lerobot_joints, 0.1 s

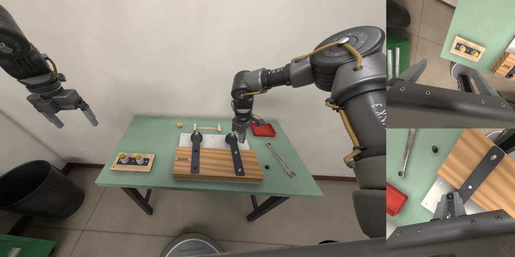R joints 112 19 -135 90 -68 28 -68, 534 -282 968, -20 -17 -97, -66 75 0, 16. L joints -41 139 45 101 -74 33 140, 505 383 1145, 0 0 -100, 0 -100 0, 110. Torso joints 755. Base. Camera 132 -6 1454, 71 -5 -70, -7 -100 0
{"right_j1.pos": 112.4, "right_j2.pos": 19.0, "right_j3.pos": -135.0, "right_j4.pos": 89.6, "right_j5.pos": -67.6, "right_j6.pos": 27.7, "right_j7.pos": -68.3, "right_grip.pos": 14, "left_j1.pos": -40.7, "left_j2.pos": 139.3, "left_j3.pos": 44.7, "left_j4.pos": 101.2, "left_j5.pos": -74.4, "left_j6.pos": 32.7, "left_j7.pos": 140.4, "left_grip.pos": 100, "t1.pos": 754.9, "forward.pos": 0.0, "left.pos": 0.0, "turn_left.pos": 0.0}

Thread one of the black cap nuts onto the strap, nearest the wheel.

{"right_j1.pos": 113.8, "right_j2.pos": 18.4, "right_j3.pos": -133.0, "right_j4.pos": 99.8, "right_j5.pos": -67.6, "right_j6.pos": 18.8, "right_j7.pos": -84.7, "right_grip.pos": 8, "left_j1.pos": -40.6, "left_j2.pos": 139.4, "left_j3.pos": 44.7, "left_j4.pos": 101.2, "left_j5.pos": -74.4, "left_j6.pos": 32.8, "left_j7.pos": 140.5, "left_grip.pos": 100, "t1.pos": 754.3, "forward.pos": 0.0, "left.pos": 0.0, "turn_left.pos": 0.0}
